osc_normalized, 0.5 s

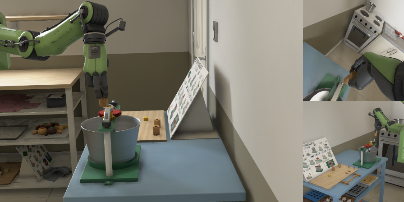R 466 -675 293, 7 31 -95, -16 -93 -32, 18, tips 14 29 124, 24 62 125, 6 63 125, -10 43 56. Base. Camera 375 -1943 571, 18 95 -24, 98 -19 -3

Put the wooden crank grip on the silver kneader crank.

[0.030, 0.035, -0.139, 0.009, 0.032, -0.049, 0.94, 0.000, 0.000, 0.000, 0.000, 0.000, 0.000, 0.007, -0.002, -0.001, 0.000, 0.000, 0.000, 0.000, 0.000, 0.000]
